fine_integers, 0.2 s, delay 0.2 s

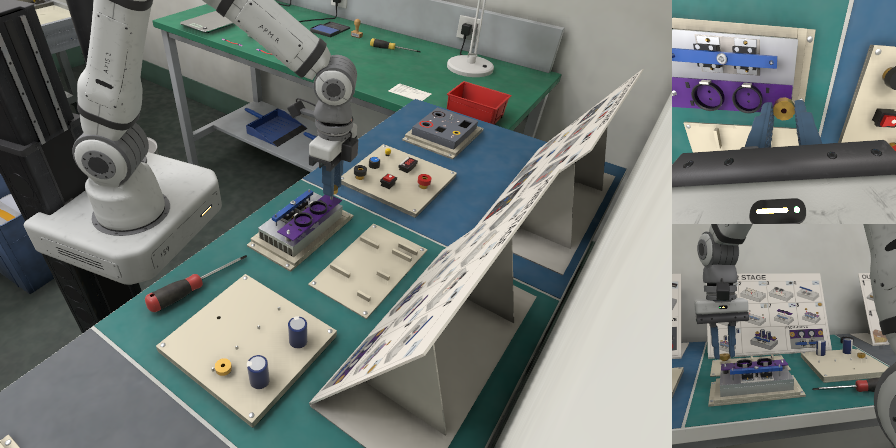R 488 133 91, -1 0 -100, 8 100 0, 23. Camera 790 -610 671, -28 71 -65, 92 39 3
48796,13275,9109,-1309,-31322,-31,2331

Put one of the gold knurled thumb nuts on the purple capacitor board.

48702,13244,8076,-1309,-31384,-83,1717
